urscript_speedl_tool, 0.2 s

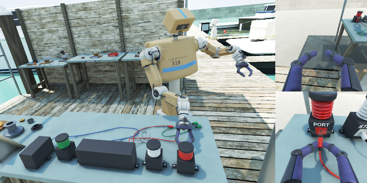R 193 658 694, -17 56 -81, -98 0 20, 9, tips 0 -16 146, 0 10 146. L 807 494 1242, -9 47 -88, -99 1 11, 23, tips 0 20 146, 0 -19 146. Base. Camera 1562, -3 41 91, 100 8 0

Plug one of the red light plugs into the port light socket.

speedl(in_tool([0.028, 0.001, 0.038, -0.05, -0.05, 0.04]), a=5) # right
rq_move(255) # right
set_thumb([0.000, 0.000, 0.000]) # right
set_index([0.000, 0.000, 0.000]) # right
speedl(in_tool([0.000, 0.000, 0.000, 0.00, 0.00, 0.00]), a=5) # left
rq_move(210) # left
set_thumb([0.000, 0.000, 0.000]) # left
set_index([0.000, 0.000, 0.000]) # left
set_base([0.000, 0.000, 0.00])
